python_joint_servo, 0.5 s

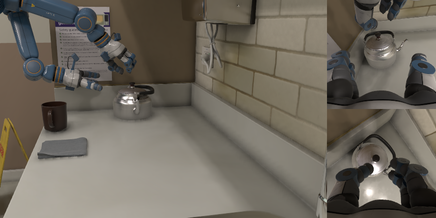R joints -39 71 -55 59 53 35 28, 731 14 1092, 60 18 -78, 63 -71 32, 30, tips 0 -27 116, 15 26 117, -15 26 117. L joints -24 59 -6 109 32 -64 64, 622 13 1037, 96 7 -26, 6 -100 -5, 115, tips 0 72 116, 15 -71 117, -15 -71 117. Torso joints 256. Camera 616 -1250 1261, 20 95 -25, 98 -20 0
right.servo_j([-0.680, 1.244, -0.962, 1.022, 0.925, 0.619, 0.495])
right.gripper.move(0.030)
right.move_thumb(0.000, -0.027, 0.116)
right.move_index(0.015, 0.026, 0.117)
right.move_middle(-0.015, 0.026, 0.117)
left.servo_j([-0.419, 1.030, -0.097, 1.898, 0.551, -1.124, 1.117])
left.gripper.move(0.115)
left.move_thumb(0.000, 0.072, 0.116)
left.move_index(0.015, -0.071, 0.117)
left.move_middle(-0.015, -0.071, 0.117)
torso.move(0.256)

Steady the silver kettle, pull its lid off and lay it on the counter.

right.servo_j([-0.603, 1.373, -1.011, 0.751, 0.881, 0.724, 0.655])
left.servo_j([-0.383, 1.181, -0.174, 1.759, 0.392, -1.308, 1.171])
